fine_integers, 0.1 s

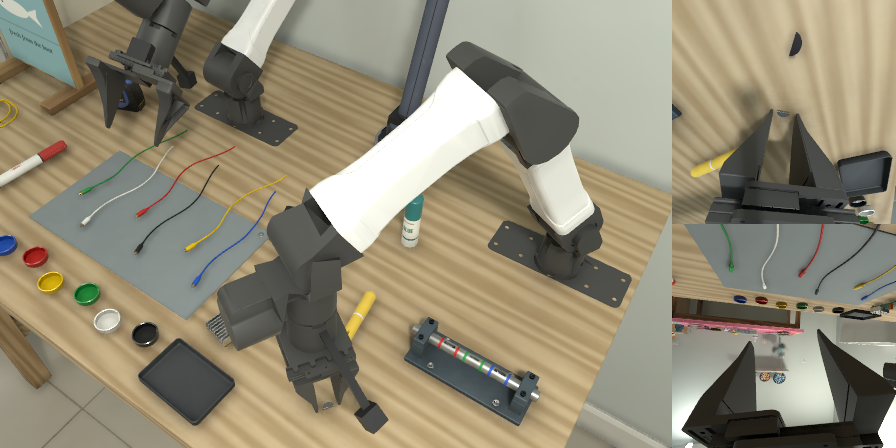R 287 -307 121, 80 11 -60, -30 93 -22, 75. L 438 149 15, 0 0 -100, 82 -57 0, 26. Camera 713 356 718, -55 -38 -74, -57 82 0
28741,-30741,12139,-4642,21600,-786,7500,43787,14938,1522,27793,14611,-9,2606

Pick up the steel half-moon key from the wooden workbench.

28741,-30741,12139,-4642,21600,-786,7500,43642,15014,1188,27793,14611,-9,2606
